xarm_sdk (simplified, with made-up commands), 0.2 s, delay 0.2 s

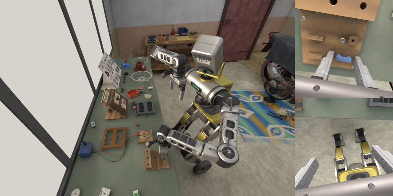R 279 23 300, 0 0 -100, 0 -100 0, 110. L 456 222 22, 0 0 -100, -33 -94 0, 41. Base. Camera 651 597 808, -23 -74 -63, -94 34 -5
right.set_servo_cartesian([278.7, 22.6, 299.6, -180.0, -0.1, 0.0])
right.set_gripper_position(850)
left.set_servo_cartesian([456.0, 222.2, 21.9, -179.9, -0.2, -19.4])
left.set_gripper_position(316)
base.move(0.0, 0.0, 0.0)

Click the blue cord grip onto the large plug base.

right.set_servo_cartesian([278.6, 22.6, 299.6, -180.0, -0.1, 0.0])
left.set_servo_cartesian([455.8, 222.6, 22.4, -179.9, -0.2, -19.4])
left.set_gripper_position(7)
